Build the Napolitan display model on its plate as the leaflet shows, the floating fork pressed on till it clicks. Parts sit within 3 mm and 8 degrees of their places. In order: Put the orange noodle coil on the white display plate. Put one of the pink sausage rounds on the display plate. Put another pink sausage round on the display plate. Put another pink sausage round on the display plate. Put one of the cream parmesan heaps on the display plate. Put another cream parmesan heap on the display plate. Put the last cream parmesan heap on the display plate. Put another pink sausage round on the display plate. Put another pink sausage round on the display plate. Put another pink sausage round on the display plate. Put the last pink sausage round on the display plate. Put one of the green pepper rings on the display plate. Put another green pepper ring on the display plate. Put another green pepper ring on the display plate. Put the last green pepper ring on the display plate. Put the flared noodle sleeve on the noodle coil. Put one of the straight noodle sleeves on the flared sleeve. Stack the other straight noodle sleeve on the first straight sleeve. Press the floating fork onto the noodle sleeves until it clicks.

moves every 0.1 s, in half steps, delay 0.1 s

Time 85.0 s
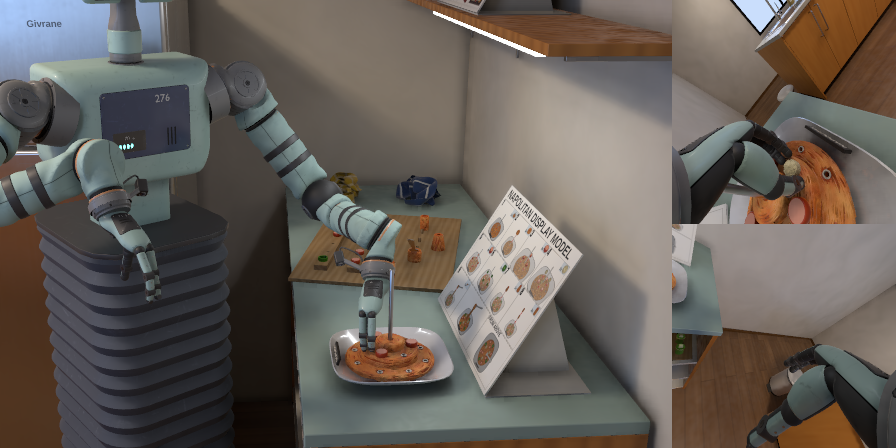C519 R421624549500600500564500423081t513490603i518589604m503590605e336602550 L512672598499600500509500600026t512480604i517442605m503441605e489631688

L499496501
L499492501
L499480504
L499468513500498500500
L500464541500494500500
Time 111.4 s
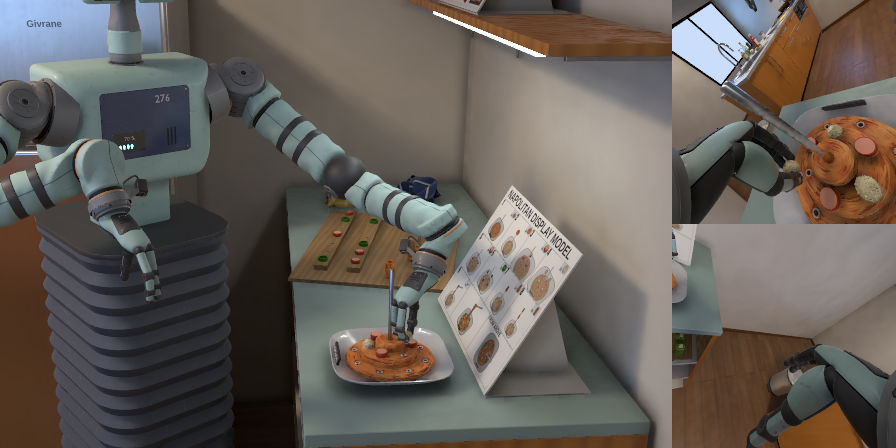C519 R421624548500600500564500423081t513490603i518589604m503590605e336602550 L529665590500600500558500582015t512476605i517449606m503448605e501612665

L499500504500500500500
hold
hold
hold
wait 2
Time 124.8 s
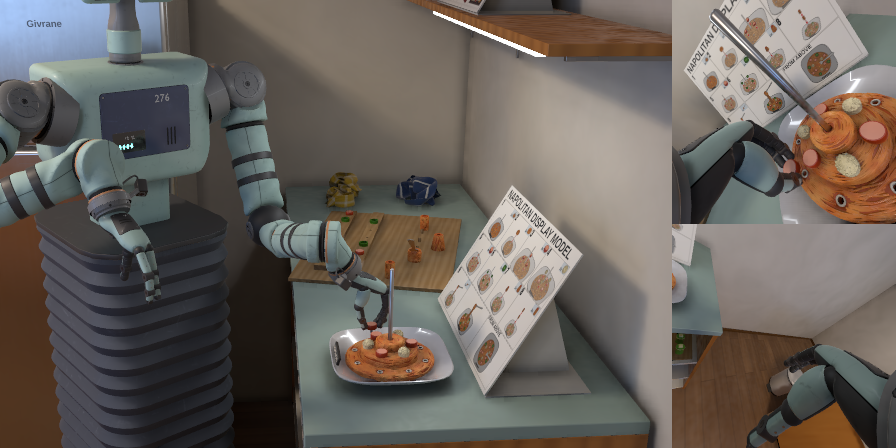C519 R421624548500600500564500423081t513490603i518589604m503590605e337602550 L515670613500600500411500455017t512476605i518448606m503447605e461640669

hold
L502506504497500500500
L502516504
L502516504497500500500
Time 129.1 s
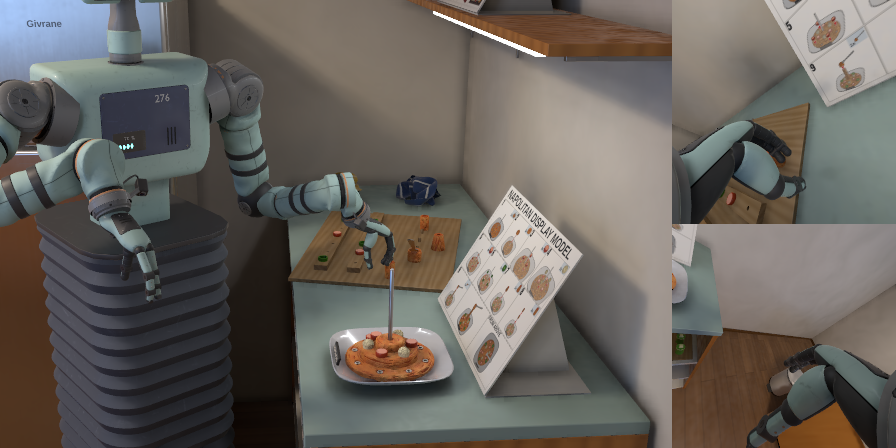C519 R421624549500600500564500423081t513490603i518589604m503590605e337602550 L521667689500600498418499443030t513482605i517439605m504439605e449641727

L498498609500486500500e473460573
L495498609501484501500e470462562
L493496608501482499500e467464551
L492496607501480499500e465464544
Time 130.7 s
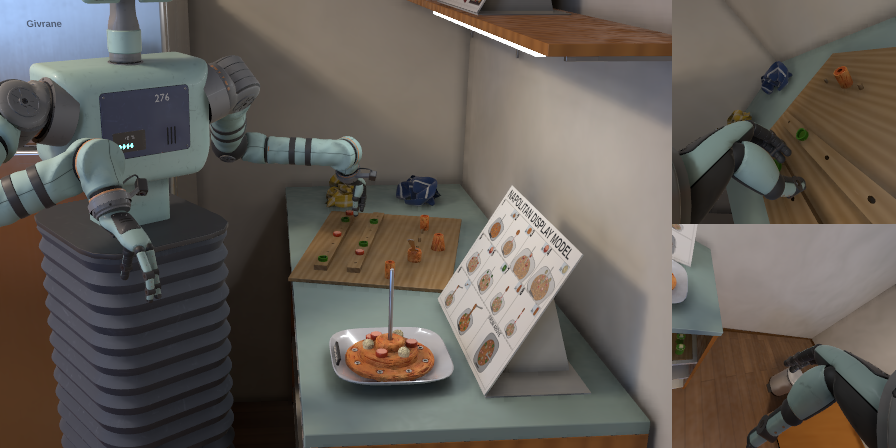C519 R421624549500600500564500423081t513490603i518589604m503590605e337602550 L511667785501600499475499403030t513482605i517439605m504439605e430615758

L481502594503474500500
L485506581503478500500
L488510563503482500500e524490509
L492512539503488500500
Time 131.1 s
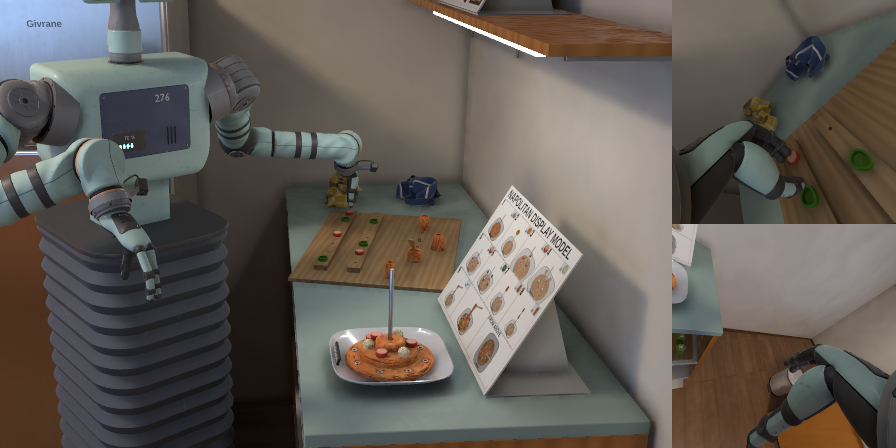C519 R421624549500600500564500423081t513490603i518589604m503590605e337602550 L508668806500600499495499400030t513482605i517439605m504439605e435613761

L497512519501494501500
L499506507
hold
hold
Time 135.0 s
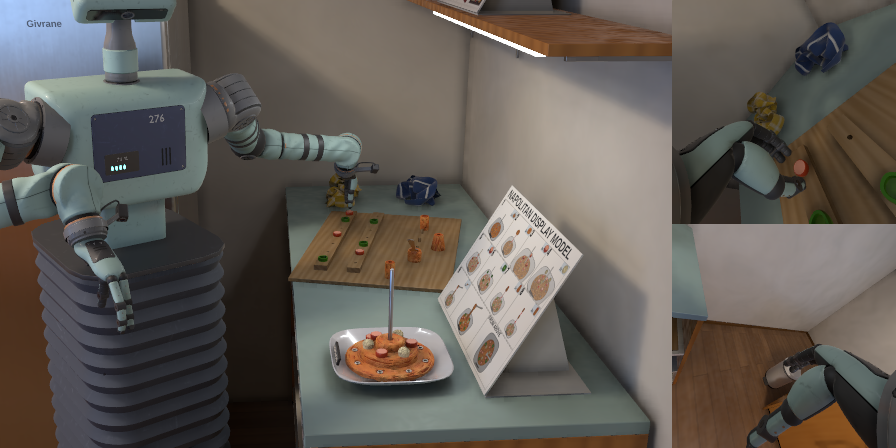C519 R413632539500600500559500419081t513490603i518589604m503590605e327597540 L507671812500600501501501400030t513482605i517439605m504439605e442613753

hold
hold
hold
hold
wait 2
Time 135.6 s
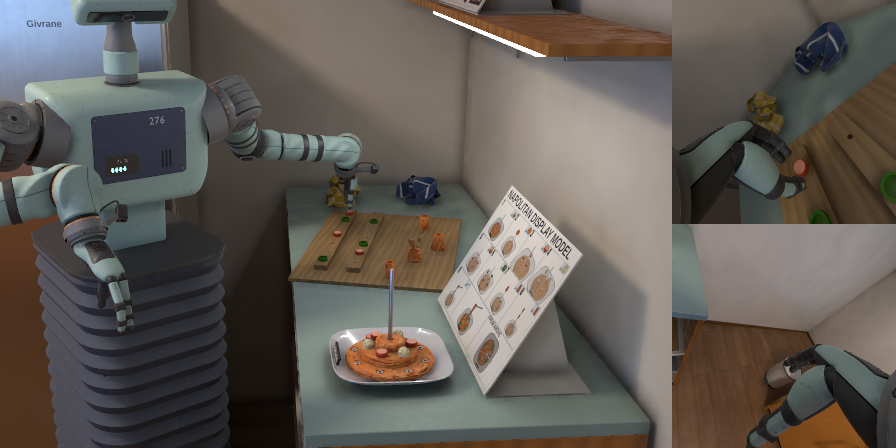C519 R413632540500600500559500419081t513490603i518589604m503590605e327595540 L507671812500600501501501400030t513482605i517439605m504439605e442614753

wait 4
L499512507
L498526514t500499500i500501500m500501500
L499528510
L499522504
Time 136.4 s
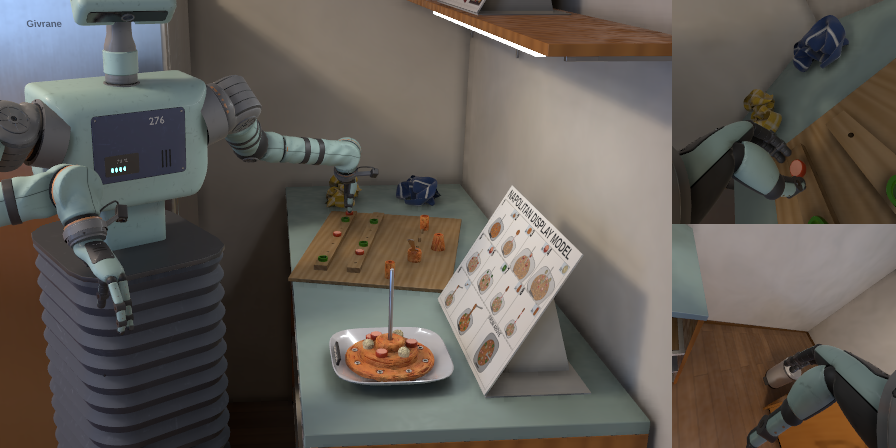C519 R413632540500600500559500419081t513490603i518589604m503590605e327595540 L507676814500600500501500400029t513482605i517440605m504440605e444615753

L499510501500500500500
L499500499
hold
Lt500496500i500502500m500503500
Lt500494500i500505500m500505500
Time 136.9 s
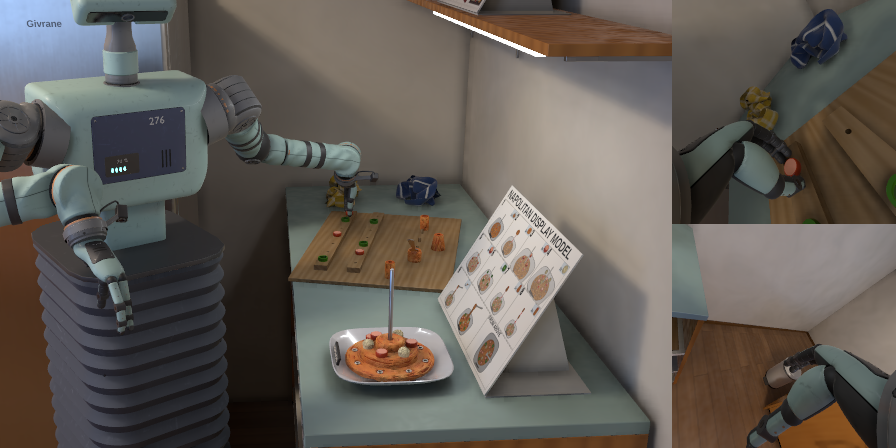C519 R413632539500600500559500419081t513490603i518589604m503590605e327595540 L507677814500600500501500400028t513481605i517440605m504441605e445616752

hold
Lt500494499i500505500m500505500
Lt500494499i500505500m500505500
Lt500499500i501500500m500505500
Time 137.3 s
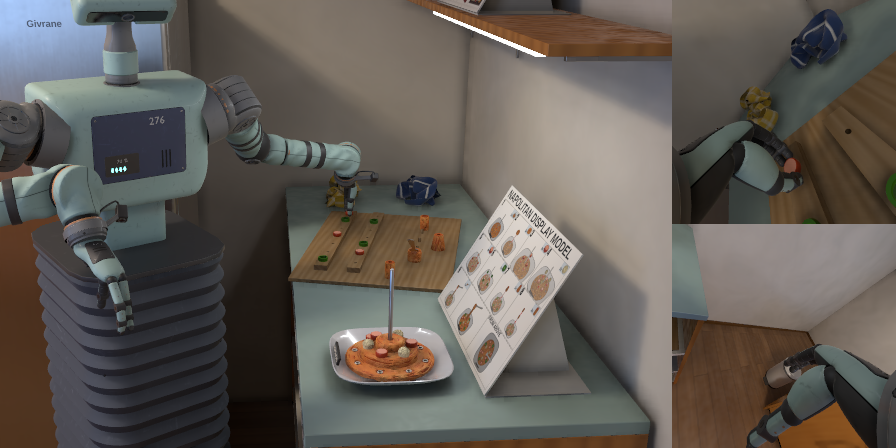C519 R413632539500600500559500419081t513490603i518589604m503590605e327595540 L507677814500600500501500400018t513476605i517445605m504446605e445616752

Lt500497499i500502499m500500499
Lt500494498i500503499m500500499
L500496500
L500486500m500502500
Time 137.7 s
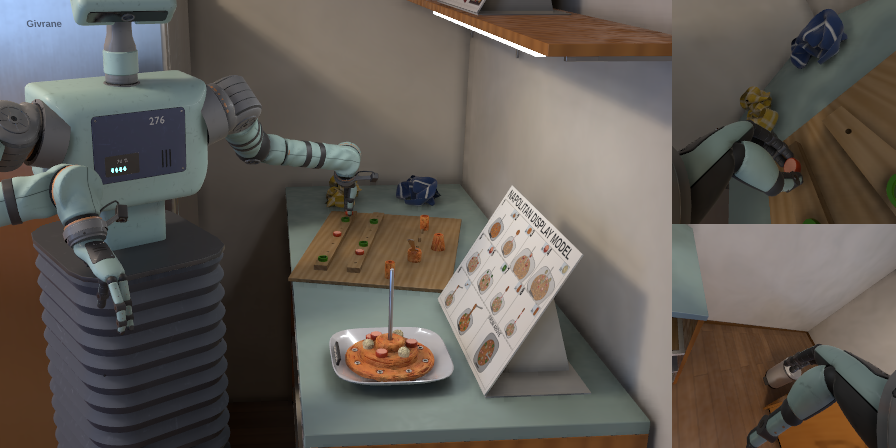C519 R413632539500600500559500419081t513490603i518589604m503590605e327595540 L507677814500600500501500400017t513475604i518445605m504446605e445616752

L499474499t500495499i500504499m500503499
L500458492
L502446480500502500500
L507440454500508500500
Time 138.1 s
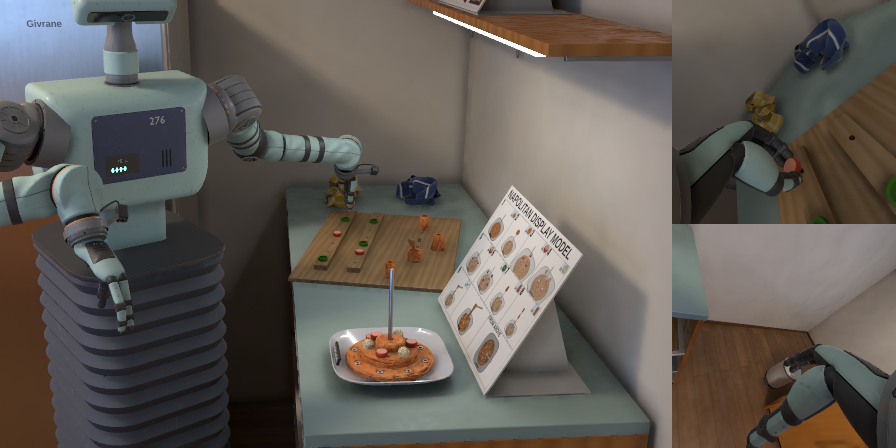C519 R413632540500600500559500419081t513490603i518589604m503590605e327595540 L507669812500600501500501400017t513476604i518446605m504446605e442613754

L514442423499512499500e464504497
L517458404497514500500e471526484
L518476397499514501500e481532480
L518488394499516501500
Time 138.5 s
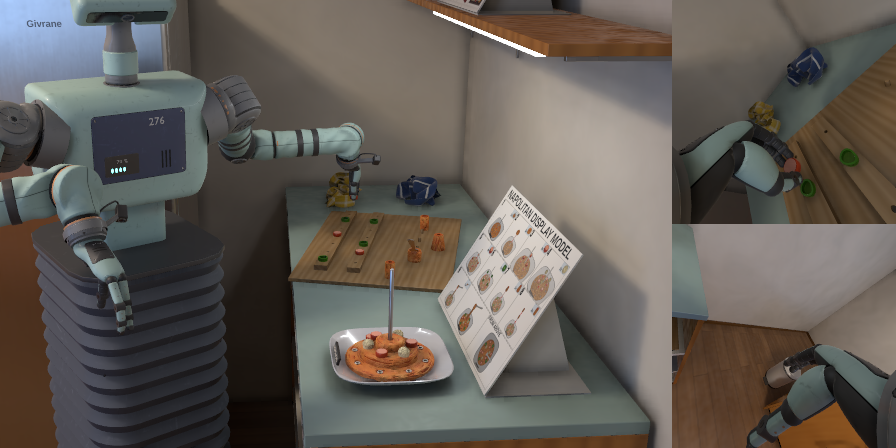C519 R413632539500600500559500419081t513490603i518589604m503590605e327595540 L510661796500600500491500400017t513476604i518446605m504446605e436615752

L520494393499516501500
L520496393499516501500
L520498393497516500500
L521498392497516500500
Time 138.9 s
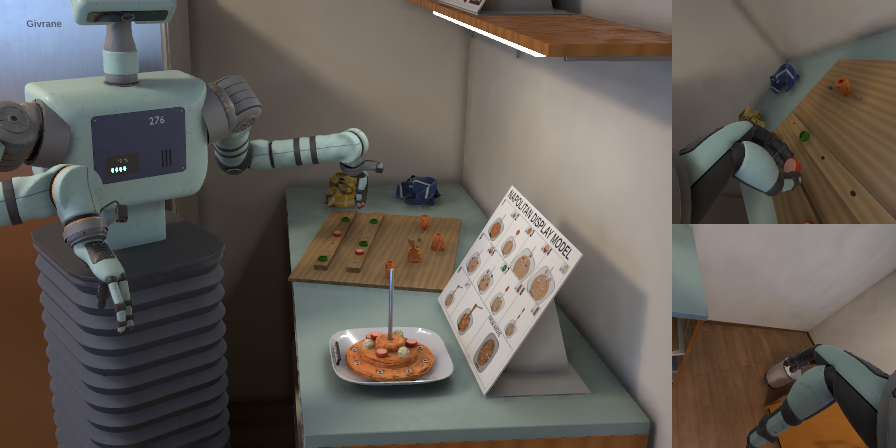C519 R413632539500600500559500419081t513490603i518589604m503590605e327595540 L514660770500600501478501402017t513476604i518446605m504446605e434623747

L521496392499516501500e519528482
L520496393499516501500e526528481
L520498393499516501500e530534473
L521498392497518500500e534536469
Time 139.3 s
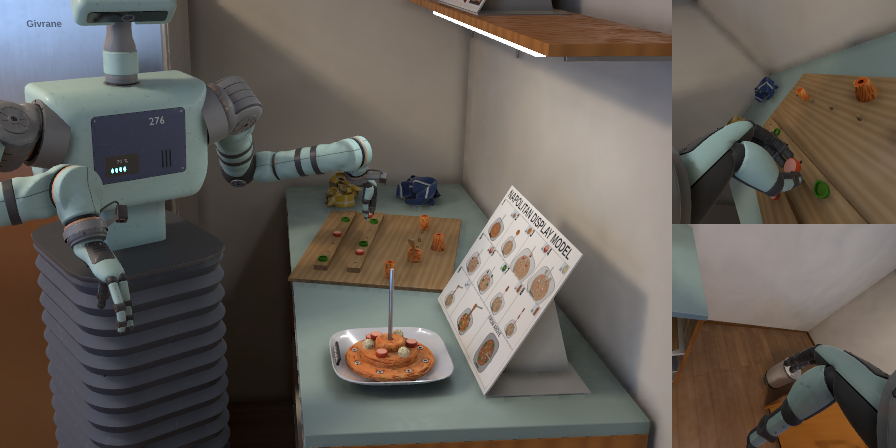C519 R413632539500600500559500419081t513490603i518589604m503590605e327595540 L518659749500600501468501405017t513476604i518446605m504446605e438628744

L520496393497520500500e537536466
L518496394500524500500e538532467
L520496396500528500500e537526472
L518496400499534501500e537516477
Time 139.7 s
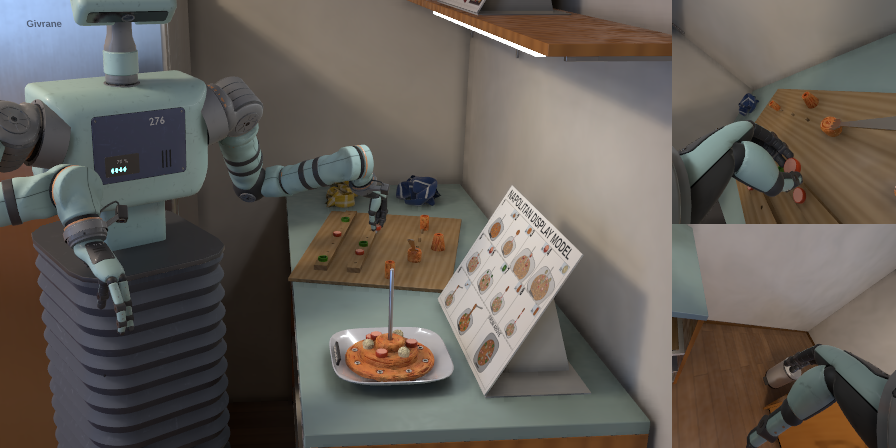C519 R413632539500600500559500419081t513490603i518589604m503590605e327595540 L522659725500600501452501412017t513476604i518446605m504446605e445635737

L516496406499536501500e535508486
L515496416497536500500
L512498424497538500500
L511496429497538500500
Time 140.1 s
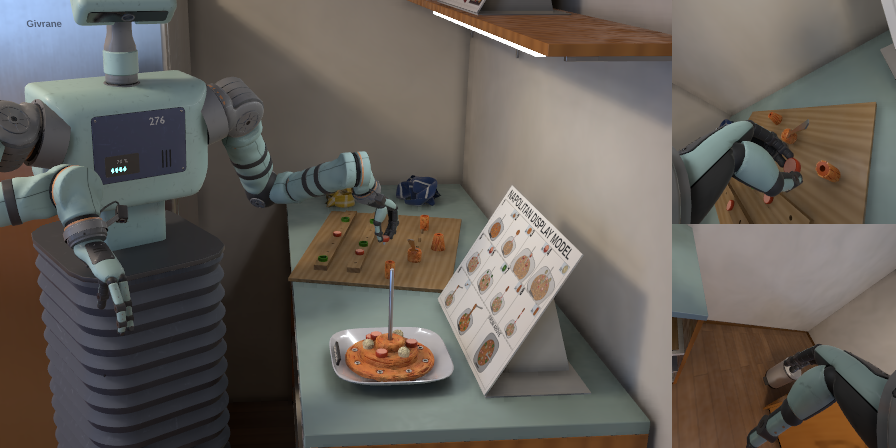C519 R413632539500600500559500419081t513490603i518589604m503590605e327595540 L526659703500600501427501431017t513476604i518446605m504446605e455638733

L511496434499538501500t501494499
L510496439499538501500e536482511
L509496443499536499500e535478513
L509496446499536499500
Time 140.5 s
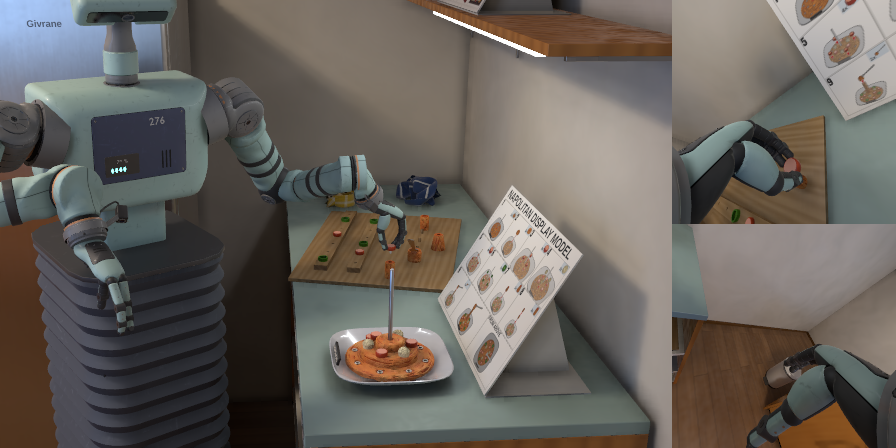C519 R413632539500600500559500419081t513490603i518589604m503590605e327595540 L528659690500600501413500452017t513475605i518446605m504446605e461636733

L509496449497538500500
L509496449497538500500
L509496451499538501500
L509496454499538501500
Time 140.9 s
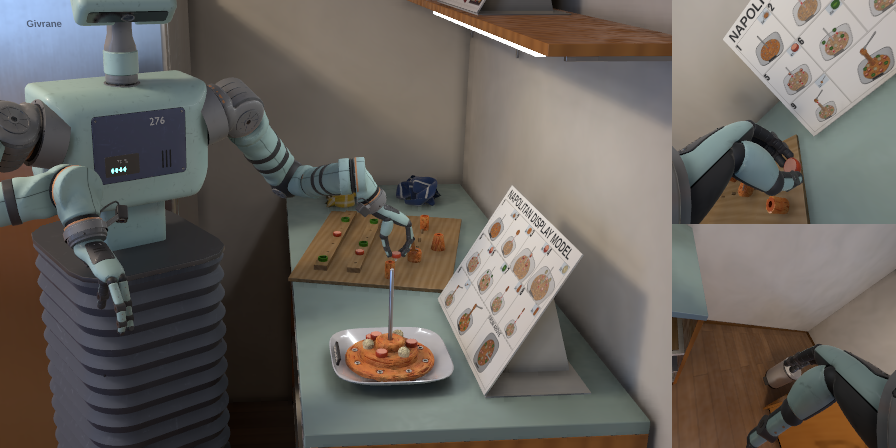C519 R413632539500600500559500419081t513490603i518589604m503590605e327595540 L531658678500600501402500478017t513475605i518446605m504446605e468632734

L508496456497538500500
L507496457499538499500
L507496457499536499500
L507496457497536500500
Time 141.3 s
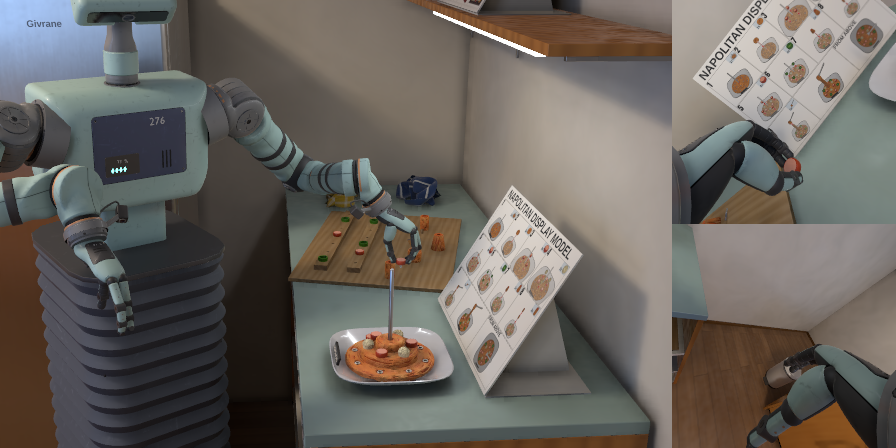C519 R413632539500600500559500419081t513490603i518589604m503590605e327595540 L533658666500600501400500510017t513475605i518446605m504446605e476628734

L508496459499538501500
L508496459500538500500
L507496457499538499500
L507496457497538500500
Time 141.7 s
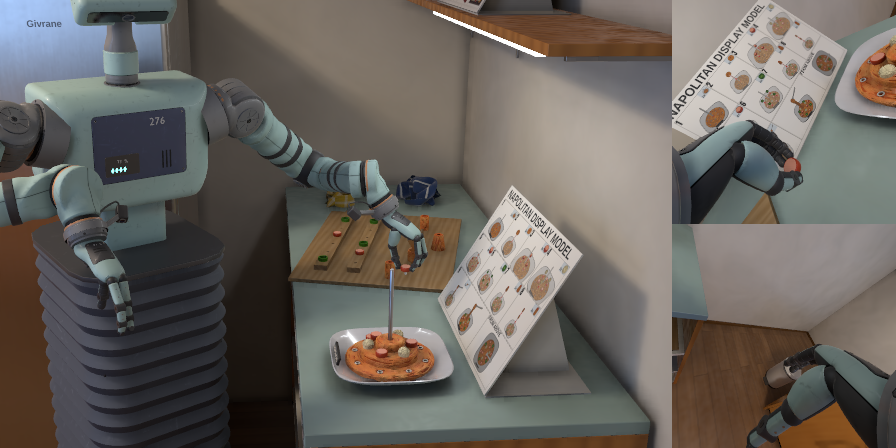C519 R413632539500600500559500419081t513490603i518589604m503590605e327595540 L534658658500600501406500535017t513475605i518446605m504446605e481625733

L508496459497536500500
L508494459499536501500
L505496459500538500500
L505496459499538499500
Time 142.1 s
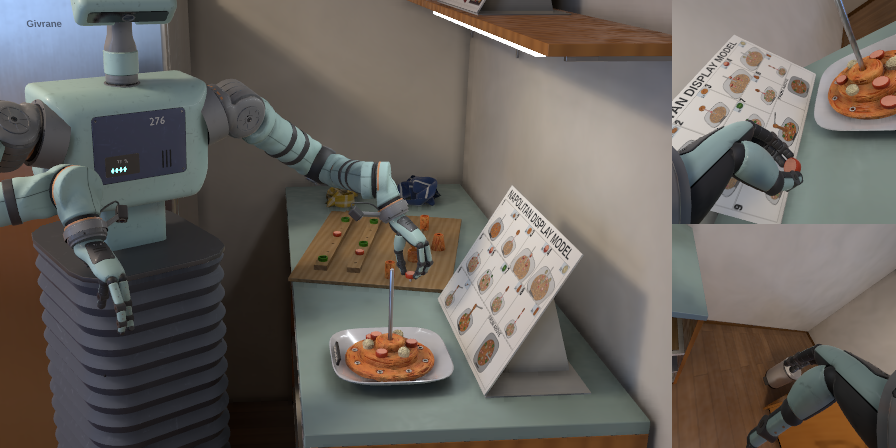C519 R413632539500600500559500419081t513490603i518589604m503590605e326595540 L536658647500600501422499563017t513475605i518446605m504446605e489621729

L507494457497536500500
L507494457499536501500
L507496457500536500500
L507496457499536499500
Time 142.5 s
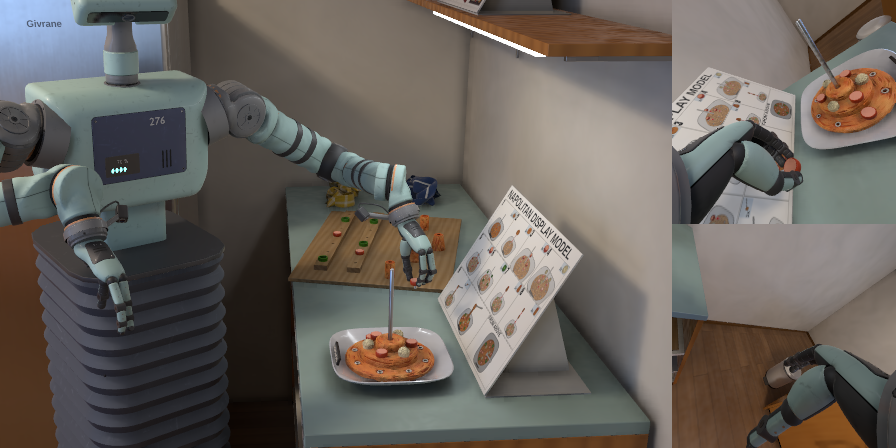C519 R413632539500600500559500419081t513490603i518589604m503590605e326595540 L538658638500600501440499580017t513475605i518446605m504446605e494619725

L507496457497536500500
L505496459499538501500
L505494459500538500500
L507494457499536499500
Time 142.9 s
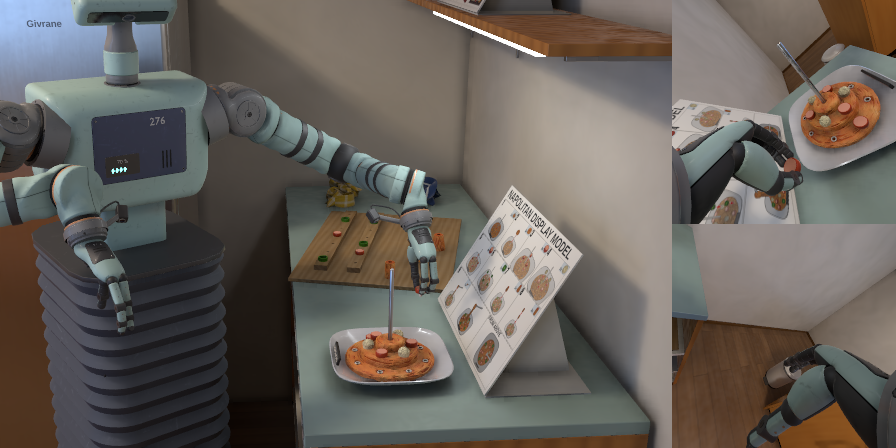C519 R413632539500600500559500419081t513490603i518589604m503590605e326595540 L540658628500600500465499594017t513475605i518446605m504446605e501618717

L507496457499536499500
L507496457500536500500
L504496457500536500500e519508441
L504496457500536500500e516510438
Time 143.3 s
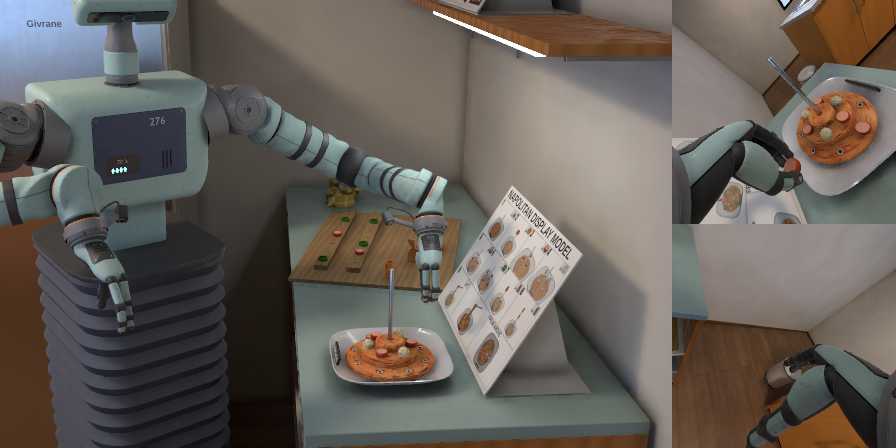C519 R413632539500600500559500419081t513490603i518589604m503590605e326595540 L541658617500600500497500600017t513475605i518446605m504446605e507618703

L503496459500536500500
L503496459500536500500
L501498457499538499500
L501498457499538499500
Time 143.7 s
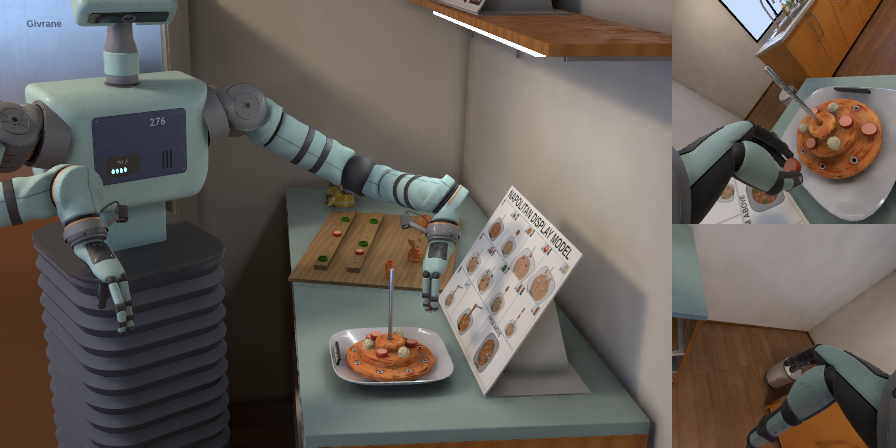C519 R413632539500600500559500419081t513490603i518589604m503590605e326595540 L542658609500600501522500598017t513475605i518446605m504446605e510619693

L498500458500536500500
L494500456500536500500
L492502455500536500500
L488504457501536499500
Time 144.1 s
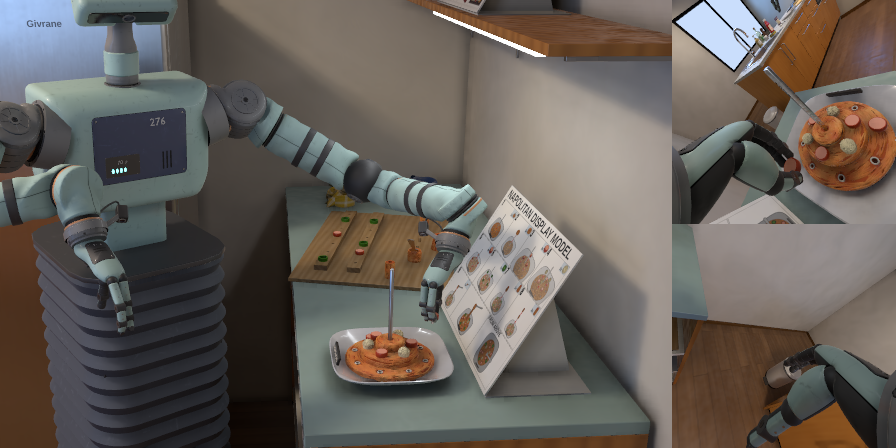C519 R413632539500600500559500419081t513490603i518589604m503590605e326595540 L542659599499600500549500587017t513475605i518446605m504446605e512617677

L481508458500536497500
L470516459499534499500
L457522461500532500500
L458528466501528499500
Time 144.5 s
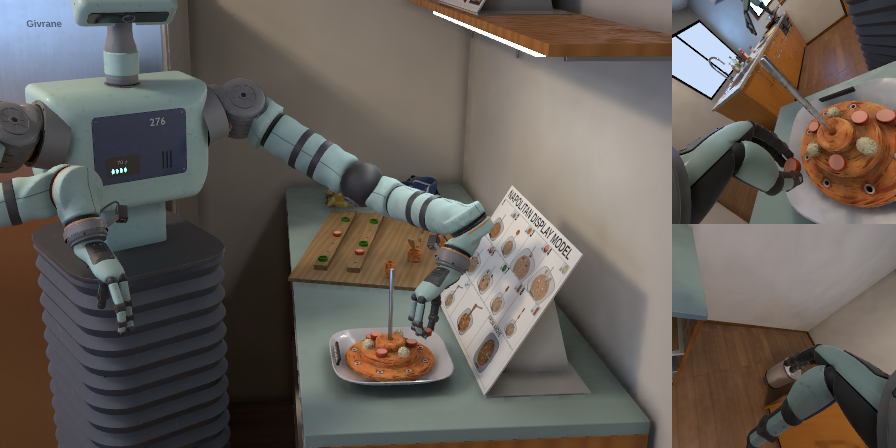C519 R413632539500600500559500419081t513490603i518589604m503590605e326595540 L536663588499600500573500568017t513475605i518446605m504446605e509614657

L465532476499522499500
L475528485499512499500
L488520495500504500500
L496508502500502500500
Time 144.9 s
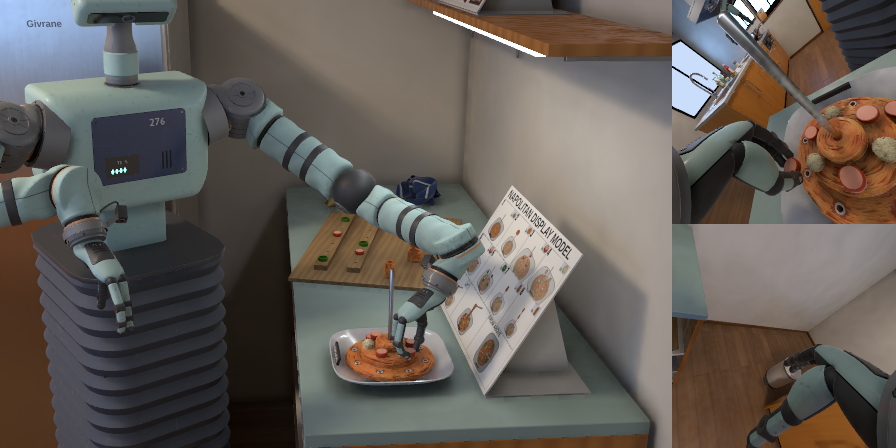C519 R413632539500600500559500419081t513490603i518589604m503590605e326595540 L530669584500600500580500560017t513475605i518446605m504446605e506615652

hold
hold
L499496501
hold
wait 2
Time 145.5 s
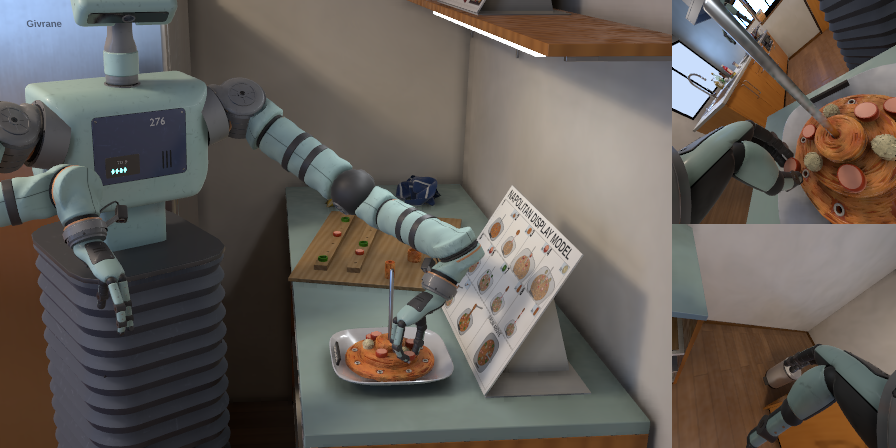C519 R413632539500600500559500419081t513490603i518589604m503590605e326595540 L530670584500600500580500560017t513475605i518446605m504446605e506615651

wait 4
L497496503
hold
L499496504
hold
hold
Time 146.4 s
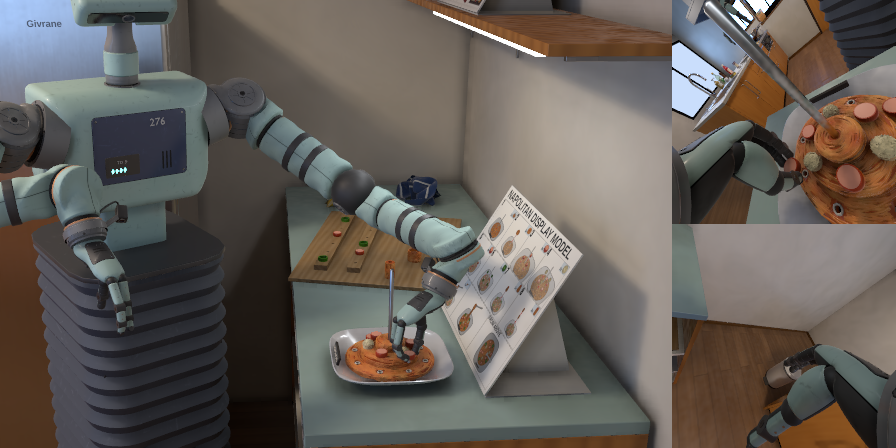C519 R413632539500600500559500419081t513490603i518589604m503590605e326595540 L530670584500600500580500560017t513475605i518446605m504446605e506616651

L499506501
L499514501
L499512501
L499510501500500500500
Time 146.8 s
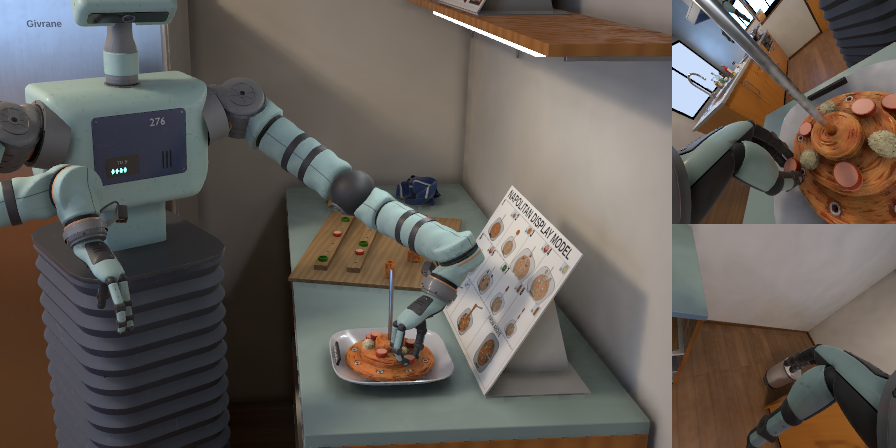C519 R413632539500600500559500419081t513490603i518589604m503590605e326595540 L531673584500600500580500560017t513475605i518446605m504446605e505616649

L497508503
L497508503
hold
hold
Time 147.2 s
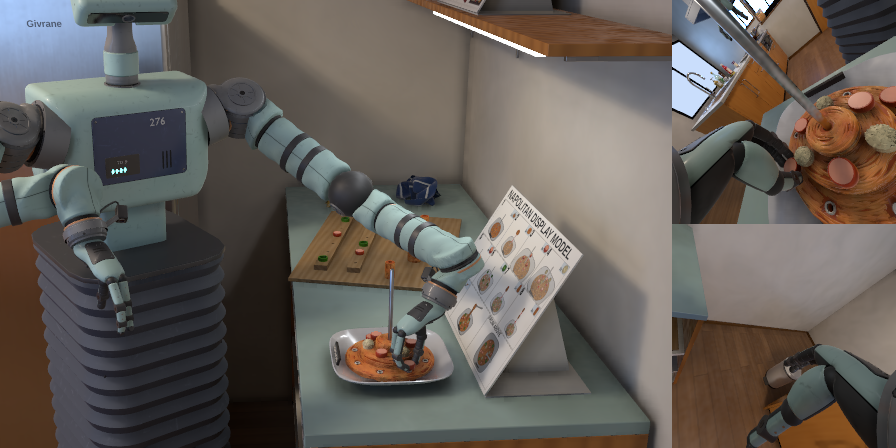C519 R413632539500600500559500419081t513490603i518589604m503590605e326595540 L530675584499600500580500560017t513475605i518446605m504446605e504616648

hold
L497502503
L497508503t500496499m500501500
Lt500499500i500501500
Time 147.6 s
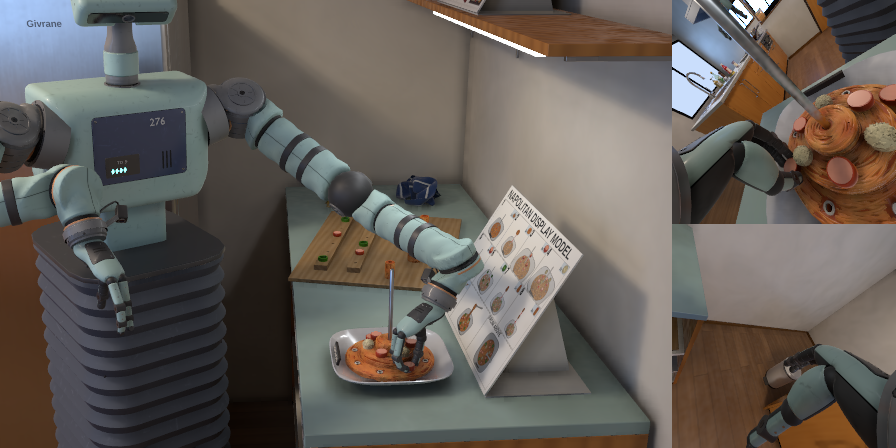C519 R413632539500600500559500419081t513490603i518589604m503590605e326595540 L530676584500600500580500560017t513475605i518446605m504446605e504616648

Lt500501500i500499500m500499500
Lt500501500i500498500m500499500
Lt500502500i500498500m500498500
Lt500503500i500497500m500497500
Lt500505500i500496500m500496500
Lt500505500i500498500
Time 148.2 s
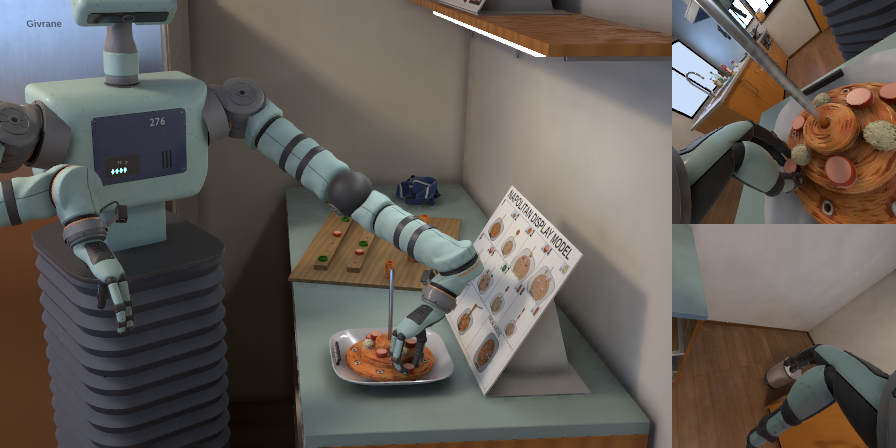C519 R413632539500600500559500419081t513490603i518589604m503590605e326595540 L530677584500600500580500560021t513477605i518443605m504444605e504615647

Lt500504500i500499500
Lt500503500
hold
hold
L500492503
